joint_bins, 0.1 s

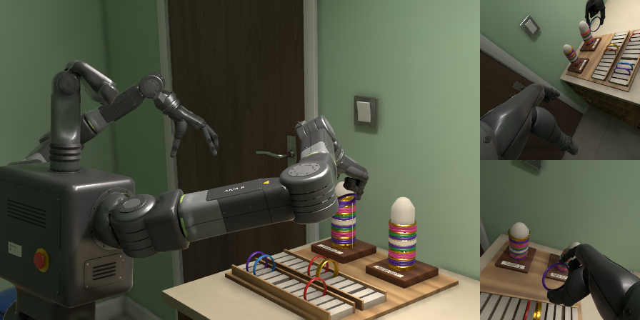R joints 117 57 -98 93 -108 69 -111, 612 -320 226, 15 20 -97, 90 -43 5, 40, tips 15 10 124, 15 86 126, 7 45 62, -10 43 55, -22 42 51. L joints 105 39 -66 84 91 -83 4, 565 154 295, 0 0 -100, -73 68 0, 96, tips 15 12 123, 21 -106 124, 4 -106 125, -13 -107 122, -28 -104 102. Torso joints 216. Base. Camera -743 -1186 691, 73 65 -22, 66 -75 -3

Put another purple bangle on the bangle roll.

123 129 133 112 137 117 120 67 128 128 128 128 128 128 128 128 128 128 128 128 128 128 128 128 128 128 128 128 128 128 255 128 128 128 128 128 128 128 128 128 128 128 128 128 128 128 128 128 128 128
